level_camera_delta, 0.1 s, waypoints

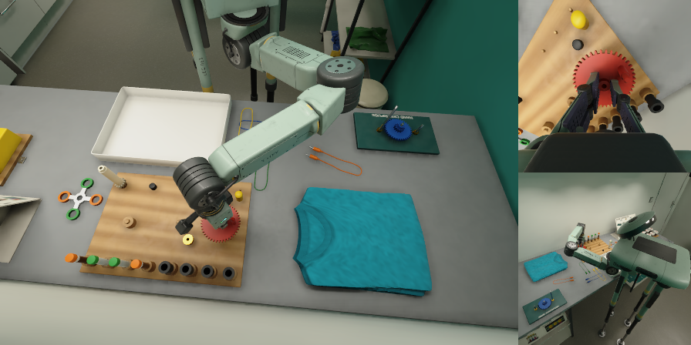R -104 622 164, 0 100 0, 66 0 -75, 18. Base. Camera 720, 0 90 44, 100 0 0

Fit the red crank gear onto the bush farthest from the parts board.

R532439515499500500482 B500500500
